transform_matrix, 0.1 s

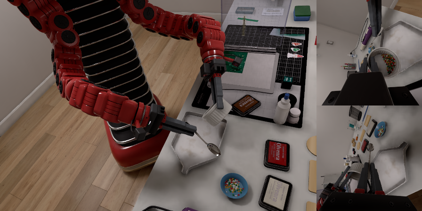R 697 153 96, 39 77 -50, -5 -53 -85, 7. L 675 257 124, 84 -36 -41, -50 -21 -84, 9. Camera 1073 24 646, -68 10 -72, 34 92 -19
right matrix: 0.917 -0.052 0.395 0.697 -0.361 -0.527 0.769 0.153 0.168 -0.848 -0.502 0.096; gripper: 0.007
left matrix: -0.219 -0.499 0.838 0.675 -0.907 -0.213 -0.363 0.257 0.360 -0.840 -0.406 0.124; gripper: 0.009

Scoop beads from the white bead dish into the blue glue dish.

right matrix: 0.950 -0.103 0.294 0.633 -0.303 -0.523 0.797 0.139 0.072 -0.846 -0.528 0.106; gripper: 0.000
left matrix: -0.251 -0.410 0.877 0.668 -0.924 -0.167 -0.343 0.253 0.287 -0.896 -0.337 0.128; gripper: 0.000
